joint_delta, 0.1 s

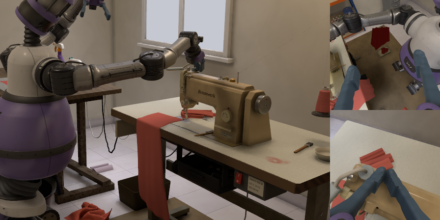R joints 96 18 -78 45 -97 59 20, 788 -163 451, 64 30 -71, 20 -95 -22, 0. L joints 109 28 -54 86 -38 92 -22, 350 48 693, -34 -71 -62, -93 35 11, 100. Torso joints 126. Camera -627 -1694 799, 60 76 -26, 79 -62 2

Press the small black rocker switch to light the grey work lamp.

R504490498495498501505500 L499502501501501500499500
